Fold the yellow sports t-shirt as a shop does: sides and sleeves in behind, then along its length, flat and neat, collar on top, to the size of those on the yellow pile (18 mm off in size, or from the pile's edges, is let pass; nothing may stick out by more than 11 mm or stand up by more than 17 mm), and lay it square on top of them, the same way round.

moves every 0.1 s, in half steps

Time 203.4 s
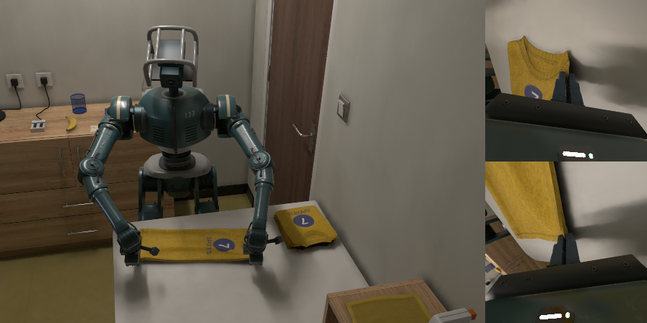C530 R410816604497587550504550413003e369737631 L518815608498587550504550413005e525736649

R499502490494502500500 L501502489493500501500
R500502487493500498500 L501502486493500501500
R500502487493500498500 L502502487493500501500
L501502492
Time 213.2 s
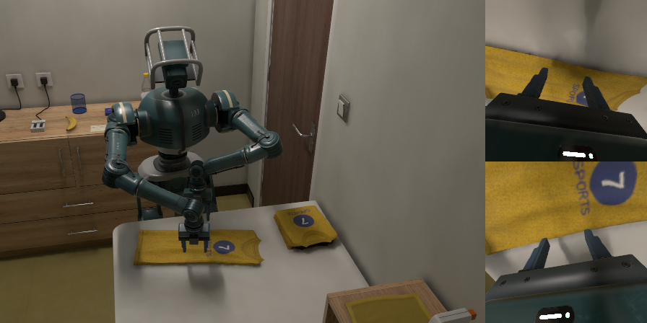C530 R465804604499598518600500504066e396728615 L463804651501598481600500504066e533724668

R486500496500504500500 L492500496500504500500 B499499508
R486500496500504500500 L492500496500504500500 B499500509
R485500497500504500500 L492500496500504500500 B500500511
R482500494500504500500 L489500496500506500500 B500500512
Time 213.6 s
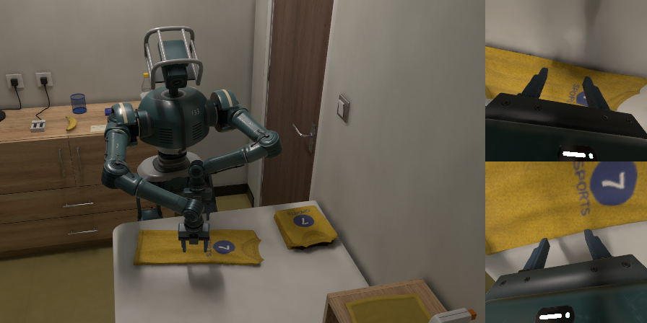C530 R464804605499598518600500504066e396728614 L463803651501598481600500504066e533725669

R479500494500506500500 L488500495500506500500 B500499512
R476500494500506500500 L488500495500506500500 B500499513
R475498495500506500500 L486500493500506500500 B500499515
R476500494501506502500 L485500492500506500500 B500499516
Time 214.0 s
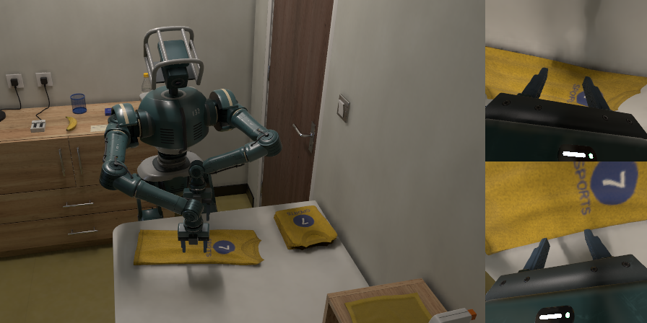C530 R464804604500598518600500504066e395727612 L463804651501598481600500503066e532725672

R476500494500506500500 L485500494500506500500 B500499516
R471500493500506500500 L482500494500506500500 B500499517
R471500493500508500500 L484500493500506500500 B500499518
R472500492500508500500 L484500493500508500500 B500499518
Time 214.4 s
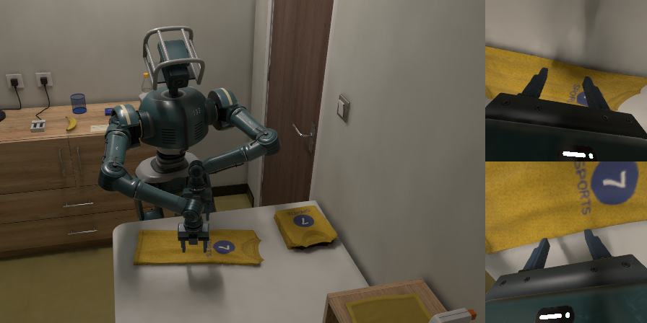C530 R464804604499598518600500504066e394727609 L462804651501598481600500504066e532725675

R472500492500508500500 L484500493500508500500 B500499518
R471500493500506500500 L484500493500508500500 B500499518
R471500493500506500500 L484500493500508500500e487494490 B500499518
R474500493500508500500 L484500493500506500500 B500499518
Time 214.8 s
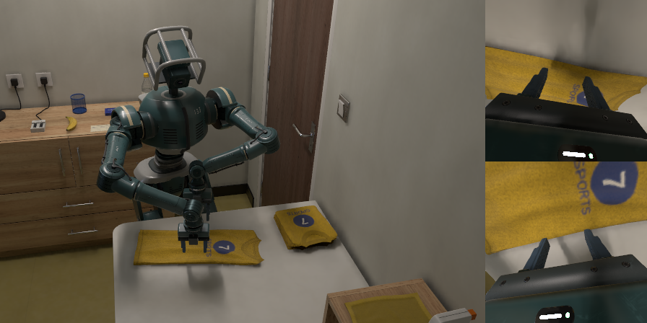C530 R464804604500598518600500504066e394727606 L462804651501598481600500503066e531725678

R472500492500508500500 L484500493500506500500 B500499517
R472500495500506500500 L485500494501506502500 B500499517
R474500493501506502500 L485500494501508502500 B499499516
R475500495501506502500 L485500494500506500500 B499499516
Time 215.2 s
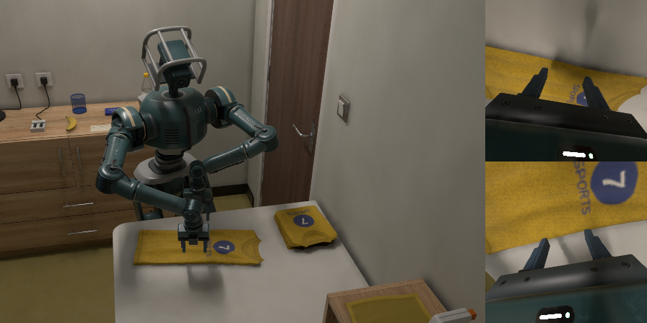C530 R464804604499598518600500504066e394726604 L462804651500598481600500504066e530725681

R476500494500506500500 L486500493499506498500 B500499515
R478500495500506500500 L488500495500506500500 B500499514
R481500496500506500500 L490500495500506500500 B500500512
R482500497500504500500 L489500496500504500500 B500500511
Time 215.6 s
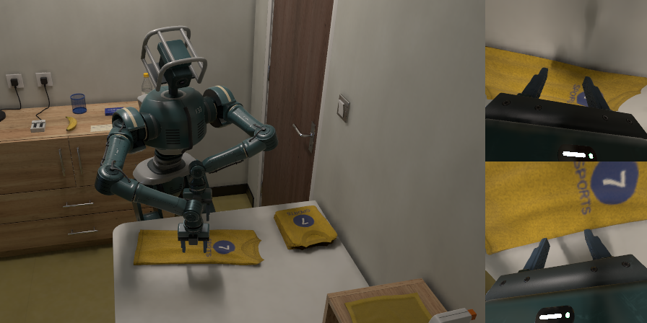C530 R464804604499598519600500503066e393726602 L462804651501598481600500503066e529725684

R483500496500504500500 L490500498500504500500 B500500510
R486502496500504500500 L492500496 B500499509
R489500496 L493500495500502500500 B500499508
R490500498500502500500 L495500497500502500500 B500499506
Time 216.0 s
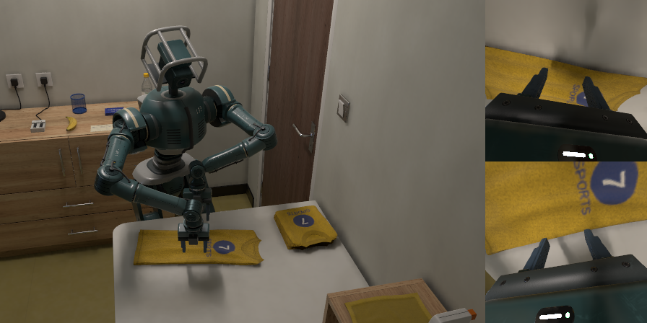C530 R464804604500598518600500504066e393726601 L462804651501598481600500504066e529725685

R493500498 B500500504
L497500500498502501500 B500500502
hold
R500500500 L500500500
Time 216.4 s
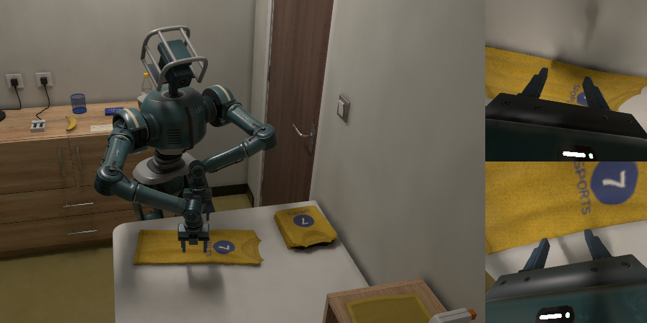C530 R464804604499598518600500504066e393726600 L462804651500598481600500503066e529726686

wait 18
R493500498500502500500 L496500498500502500500 B500500503
R486500496 L490500495 B500501507
R482500494500504500500 L489500493500504500500 B500501510
R486500493 L492500496 B500501509
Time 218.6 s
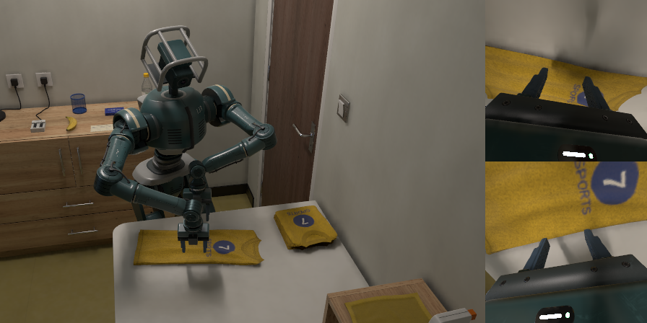C530 R464804604500598519600500504066e393725600 L462804651500598481600500503066e529726687

hold
R497500500
hold
hold
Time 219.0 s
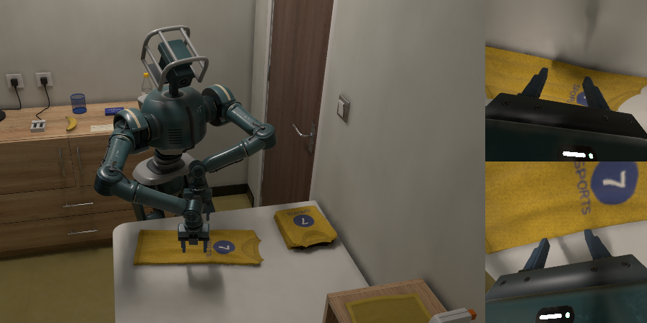C530 R464804604499598519600500504066e393725600 L462804651500598481600500504066e529726688

hold
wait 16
R500500494 L500500494 B498501500
R502500487 L502500487 B495503500
R501500483 L501500483 B492505500
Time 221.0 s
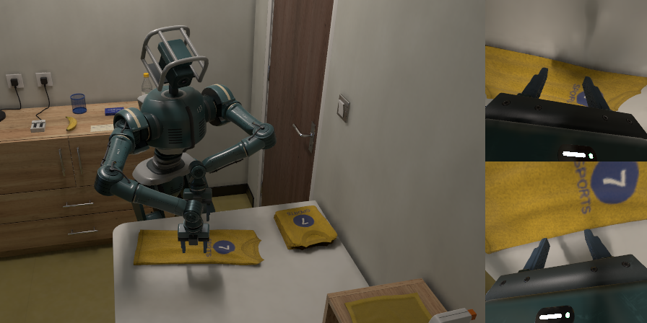C530 R464804604499598519600500504066e394726601 L462804651500598481600500504066e528726688

R502500477 L502500477 B490506500
R502500475 L502500475 B489507500
R502500475 L502500475 B489507500
R503500479 L502500477 B490507500
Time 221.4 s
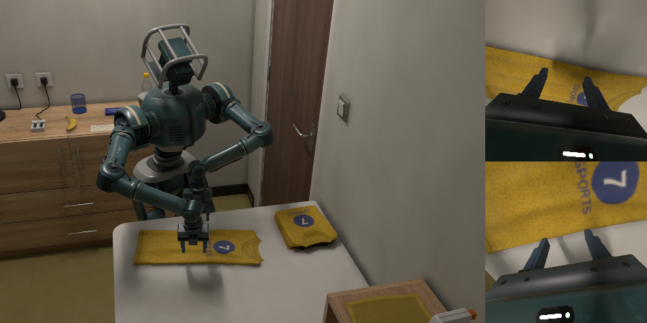C530 R464804604499598519600500504066e394726606 L462804651500598481600500504066e526726693

R503500482 L503500482 B492505500
R501500486 L502500487 B495504500
R501500492 L501500492
R497500497 L499500496 B499500501
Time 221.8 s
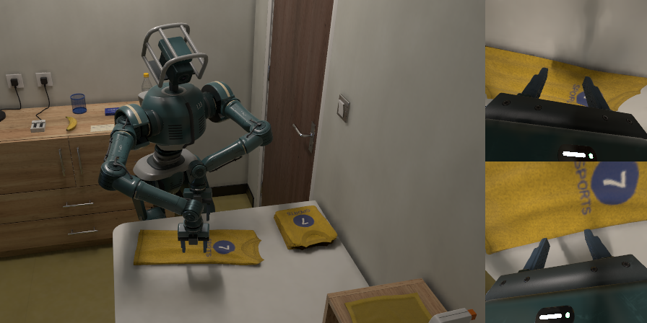C530 R464804604499598519600500504066e395726609 L462804651500598481600500504066e525726695

R492500496500502500500 L495500497500502500500 B500499505
R482500494500504500500 L487500498500504500500 B500500510
R476500494500506500500 L483500496500506500500 B500500514
R471500493500508500500 L482500491500508500500 B500500516
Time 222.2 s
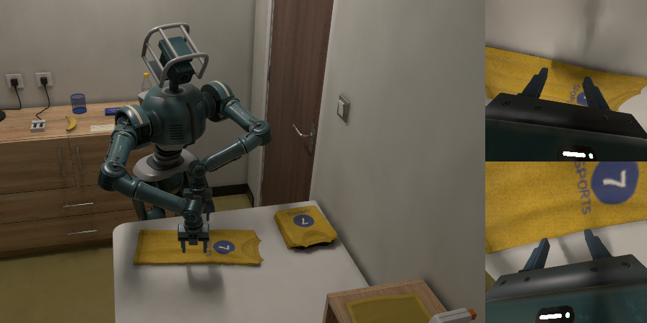C530 R464804604499598519600500504066e394726608 L462804651500598481600500503066e525727696

R464498491500508500500 L478500490500508500500 B500500518
R460500489500508500500 L477500491500508500500 B500500520
R461500491500508500500 L475500492500508500500 B500500522
R462500493500508500500 L477500491500508500500 B500500521
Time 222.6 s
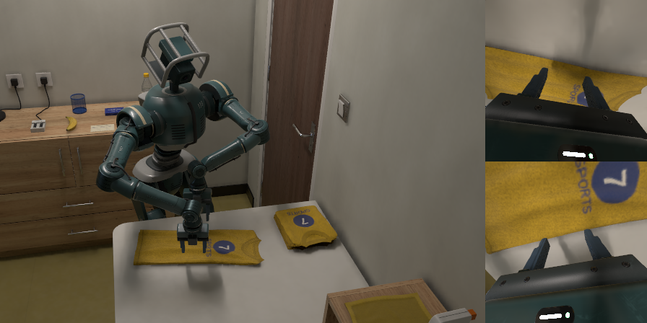C530 R463804604500598519600500504066e394726606 L462804651500598481600500503066e523727699

R465500493500508500500 L478500492500508500500 B500500519
R471500493500506500500 L481500493500506500500 B500500517
R476500494500506500500 L485500494500506500500 B500500514
R482500494 L489500496 B500500510
